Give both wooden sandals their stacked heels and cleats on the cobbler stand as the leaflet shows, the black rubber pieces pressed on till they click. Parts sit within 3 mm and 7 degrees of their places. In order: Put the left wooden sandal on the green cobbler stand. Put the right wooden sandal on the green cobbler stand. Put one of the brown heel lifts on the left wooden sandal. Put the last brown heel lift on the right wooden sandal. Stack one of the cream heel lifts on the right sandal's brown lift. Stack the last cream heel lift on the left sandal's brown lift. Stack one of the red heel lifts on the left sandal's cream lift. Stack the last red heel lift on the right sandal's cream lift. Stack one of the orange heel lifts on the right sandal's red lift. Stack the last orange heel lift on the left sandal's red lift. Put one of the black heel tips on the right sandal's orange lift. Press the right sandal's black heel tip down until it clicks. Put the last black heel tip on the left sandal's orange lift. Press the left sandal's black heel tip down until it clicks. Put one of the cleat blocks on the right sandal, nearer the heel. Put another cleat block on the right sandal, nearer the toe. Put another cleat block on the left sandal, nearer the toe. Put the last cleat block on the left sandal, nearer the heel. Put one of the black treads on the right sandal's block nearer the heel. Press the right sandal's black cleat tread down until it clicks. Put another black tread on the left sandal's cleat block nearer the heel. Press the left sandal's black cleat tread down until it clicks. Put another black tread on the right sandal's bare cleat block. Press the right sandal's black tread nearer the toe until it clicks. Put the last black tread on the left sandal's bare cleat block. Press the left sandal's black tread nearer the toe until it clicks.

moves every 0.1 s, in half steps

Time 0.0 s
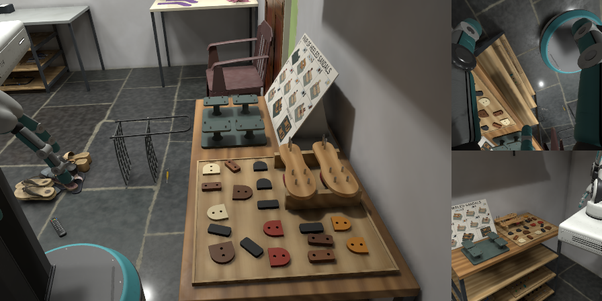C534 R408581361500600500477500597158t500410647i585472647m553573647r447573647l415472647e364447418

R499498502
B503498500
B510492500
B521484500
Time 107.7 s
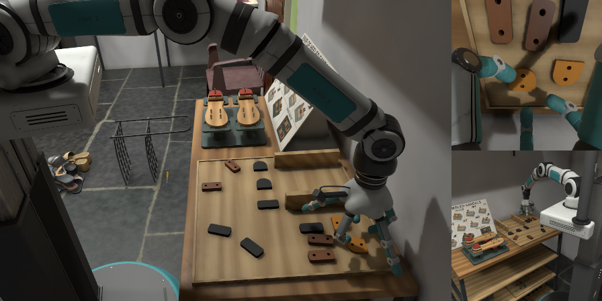C534 R566647381499600500579500561052t500466635i613463629m520528635r480527635l387463629e482530402

R504520493
hold
hold
hold
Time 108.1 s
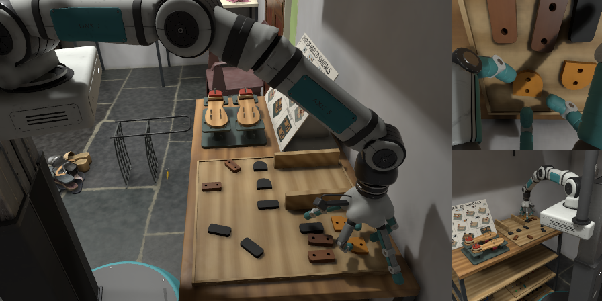C534 R567650380500600500579500561052t500466635i613463629m520528635r480527635l387463629e483533401

hold
R498498503
R497498505
hold
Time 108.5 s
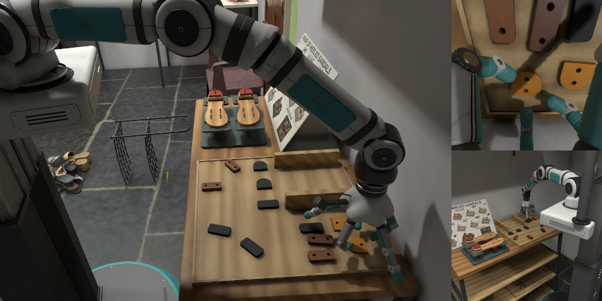C534 R567650381500600500579500561052t500466635i613463629m520528635r480527635l387463629e483533402

hold
hold
R499512502
R499528502t500502497m499498498r501499498
R499532502500502500500t500505497m497496498r503496497
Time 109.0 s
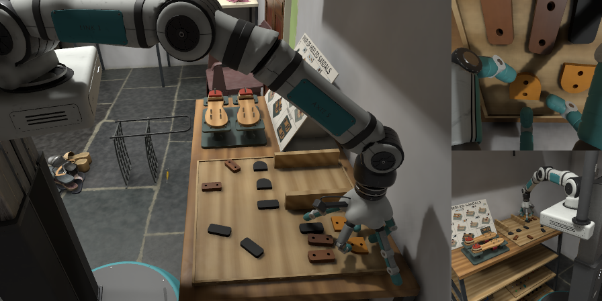C534 R567653381500600500579500561051t500467635i613463629m519527634r480527635l387463629e483536402

R499522502m497496498
R497510501m498496499r503497499
Rm497495500r503496500
Rt500501500r503496500
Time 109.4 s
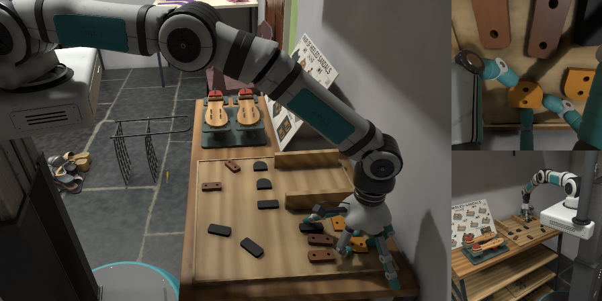C534 R567656381500600500580500561041t500471632i615463627m517523633r483523633l387463629e483540402

Rt500497501m499500500r500499500
Rt500499500i497501503m499500499r501499499l501501501
R497500501t500502499i494502505m499499498r501499498l505502504
R497492501t500502499r502498498l507502506
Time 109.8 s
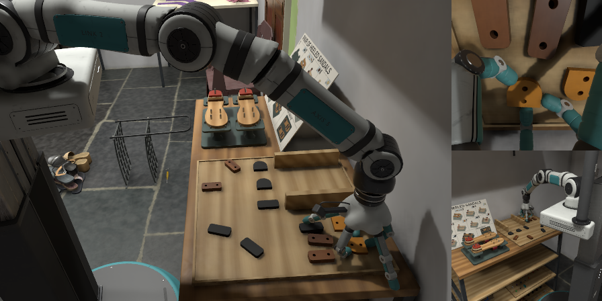C534 R567656381499600500580500561040t500469633i614463627m516521632r484522632l389464631e483540402

R498484499t500502498i494502505m498498498l506502505
R500474500t500503498i494502505m497497499r503497499l506502505
R500470500i494502505l506502505
R497478501i494502505l506502504
